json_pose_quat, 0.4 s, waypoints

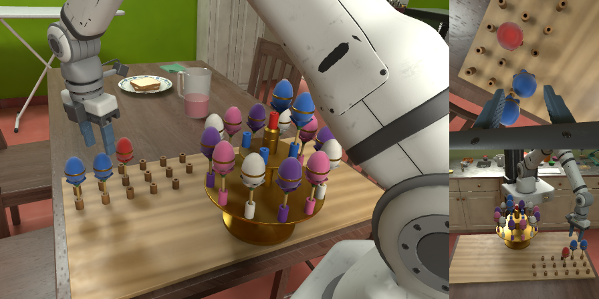R 678 -14 172, 2 -10 -99, -98 -18 0, 52. Base. Camera 77 297 535, 55 -68 -49, -75 -66 7
{"arm": {"position": [0.678, -0.014, 0.172], "rotation": [0.034, 0.767, -0.639, 0.040], "gripper": 0.052}, "base": [0.000, 0.000, 0.000]}

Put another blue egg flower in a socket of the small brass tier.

{"arm": {"position": [0.681, -0.014, 0.116], "rotation": [0.034, 0.765, -0.642, 0.039]}}
